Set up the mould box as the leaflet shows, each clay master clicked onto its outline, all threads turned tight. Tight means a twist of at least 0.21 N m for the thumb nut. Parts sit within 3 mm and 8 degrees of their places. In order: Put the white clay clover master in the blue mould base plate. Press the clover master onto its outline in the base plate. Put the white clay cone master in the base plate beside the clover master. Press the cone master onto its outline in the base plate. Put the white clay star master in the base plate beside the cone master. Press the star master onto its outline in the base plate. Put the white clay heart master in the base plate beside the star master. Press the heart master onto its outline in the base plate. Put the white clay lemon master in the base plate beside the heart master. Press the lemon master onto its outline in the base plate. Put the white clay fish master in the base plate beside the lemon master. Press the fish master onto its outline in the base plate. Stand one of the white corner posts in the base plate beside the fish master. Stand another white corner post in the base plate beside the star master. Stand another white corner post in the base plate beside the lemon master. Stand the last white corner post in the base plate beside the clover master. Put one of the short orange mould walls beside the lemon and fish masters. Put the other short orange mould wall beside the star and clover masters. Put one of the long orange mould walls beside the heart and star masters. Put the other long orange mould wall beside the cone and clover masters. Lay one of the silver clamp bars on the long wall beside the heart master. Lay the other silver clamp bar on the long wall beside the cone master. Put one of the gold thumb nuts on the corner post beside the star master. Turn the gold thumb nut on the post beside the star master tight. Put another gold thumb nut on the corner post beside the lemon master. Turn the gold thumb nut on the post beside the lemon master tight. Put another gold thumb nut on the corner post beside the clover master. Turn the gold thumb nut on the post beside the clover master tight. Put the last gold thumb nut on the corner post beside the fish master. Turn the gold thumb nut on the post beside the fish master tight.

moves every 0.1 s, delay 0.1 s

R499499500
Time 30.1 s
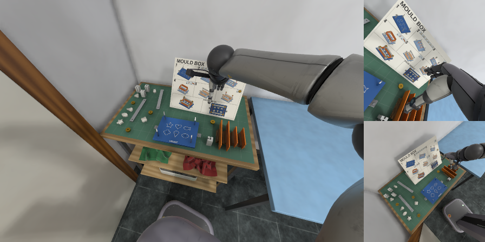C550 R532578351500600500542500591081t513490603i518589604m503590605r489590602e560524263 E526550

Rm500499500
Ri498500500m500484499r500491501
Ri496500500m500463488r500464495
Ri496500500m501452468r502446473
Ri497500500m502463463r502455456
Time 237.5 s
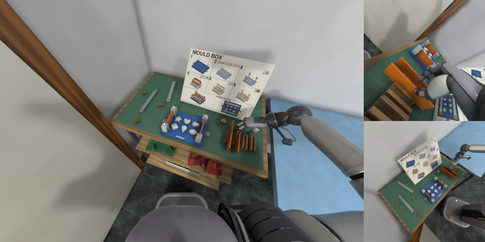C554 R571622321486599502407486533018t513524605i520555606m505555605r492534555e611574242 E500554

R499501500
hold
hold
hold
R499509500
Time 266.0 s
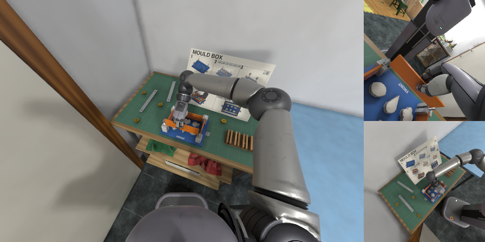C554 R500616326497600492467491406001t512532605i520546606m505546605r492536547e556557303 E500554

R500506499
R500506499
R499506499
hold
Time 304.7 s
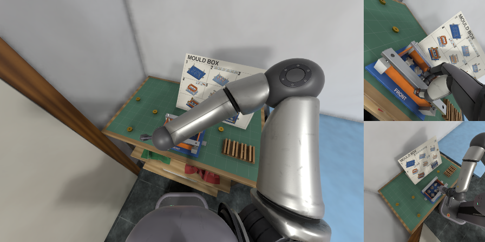C554 R494619313501600500533500594018t512523604i520552606m505553604r491536546e550535296 E500554

R500496499
R500495499
R499494500
hold
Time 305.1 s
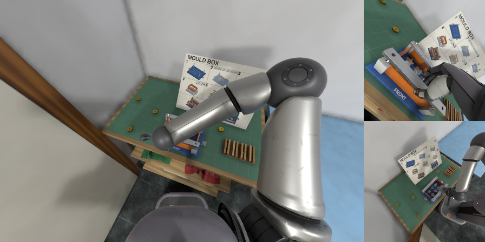C554 R494618312501600500533500594018t513522604i521553606m505553604r491536546e550535295 E500554

R499496500
hold
hold
hold
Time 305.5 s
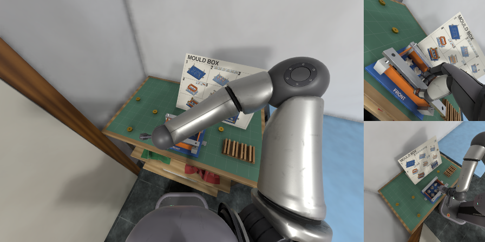C554 R494618312501600500533500594018t513522604i521553606m505553604r491536546e550534295 E500554

hold
R500500500501501500500
hold
R500502500
R500504499500500500500
R499506499
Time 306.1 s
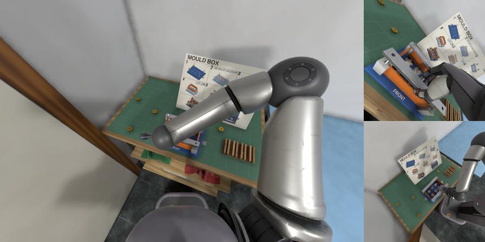C554 R494618313501600500534499594018t513522604i521553606m505553604r491536546e550534295 E500554

R499506499e499506504
R499506500t502509498m500497499
hold
R500502500
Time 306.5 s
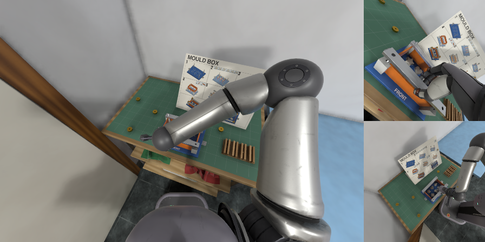C554 R494620313501600500534499594018t513522604i521553606m505553605r491536546e549536296 E500554

hold
hold
hold
R500505499
R499509499
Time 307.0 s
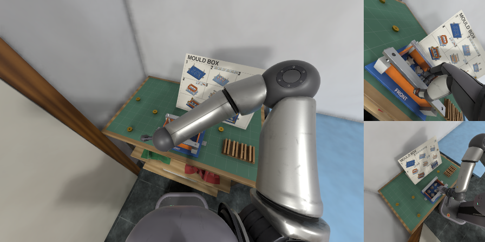C554 R494621313501600500534499594018t513522604i521553606m505553605r491536546e549536296 E500554

R499511499
R499510500
hold
R500503500
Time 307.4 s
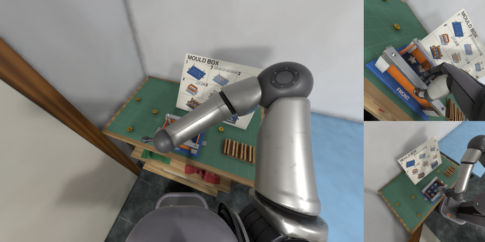C554 R494624312501600500534499594018t513522604i521553606m505553605r491536546e548538297 E500554

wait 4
R500500500
hold
hold
Rt500505499i499497499m500499500
Rt501500500i500500501m500499500
Rt500498500i500502500m500502500
